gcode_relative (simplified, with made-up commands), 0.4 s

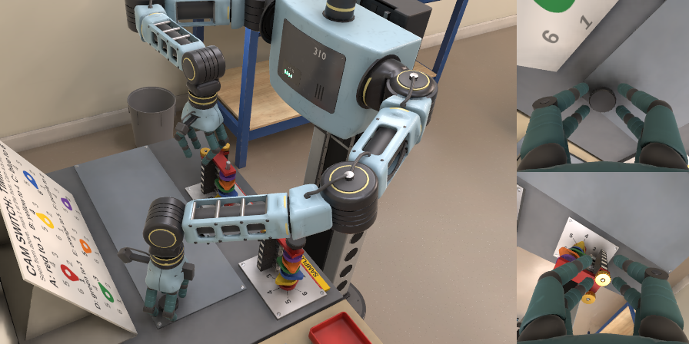R 352 -60 149, 0 0 -100, 44 -90 0, 28, tips 19 -22 131, 19 22 131, -19 22 131, -19 -22 131. L 573 173 29, 0 0 -100, -76 -65 0, 38, tips 19 27 131, 19 -27 131, -19 -28 131, -19 28 131. Camera 853 699 887, -50 -56 -65, -79 60 9

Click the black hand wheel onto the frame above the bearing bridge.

T1 G91 G1 X0.2 Y0.1 Z-2.2 A0.0 B0.0 C0.0 S27.8
